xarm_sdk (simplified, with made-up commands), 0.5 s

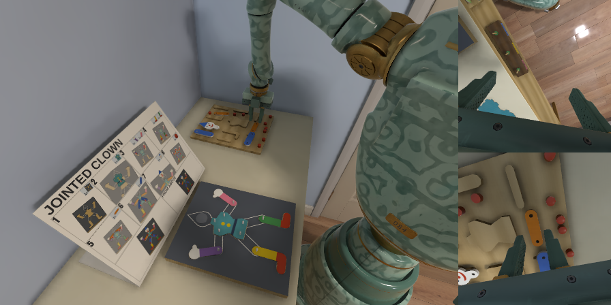R 88 -583 61, 0 0 -100, -60 80 0, 29. L 412 119 178, 0 0 -100, 0 100 0, 110. Base. Camera 596 7 603, -39 -61 -69, -85 53 1
right.set_servo_cartesian([88.2, -583.5, 61.1, 179.9, 0.0, -142.9])
right.set_gripper_position(226)
left.set_servo_cartesian([411.9, 119.2, 177.6, -180.0, 0.0, -180.0])
left.set_gripper_position(850)
base.move(0.0, 0.0, 0.0)

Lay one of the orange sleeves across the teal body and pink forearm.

right.set_servo_cartesian([88.7, -583.9, 53.7, 180.1, 0.0, -143.1])
left.set_servo_cartesian([411.8, 119.2, 177.6, -180.0, 0.0, -180.0])
base.move(0.0, 0.1, 0.0)
